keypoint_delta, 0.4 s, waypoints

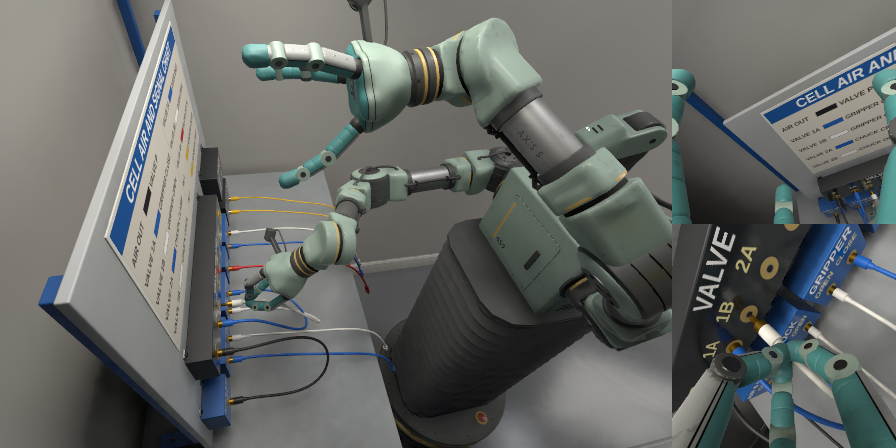R -129 660 376, -69 71 -10, 71 70 11, 0, tips 0 -1 145, 5 6 148, -8 3 147. L -53 196 347, -96 17 -21, -21 0 98, 142, tips 0 82 147, 71 -41 147, -71 -41 147. Base. Camera 1732, 6 74 67, 100 -8 0

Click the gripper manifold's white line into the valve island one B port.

R495499500456456493544544506t500534470i457472446m543477451 L500500500500500499500500499
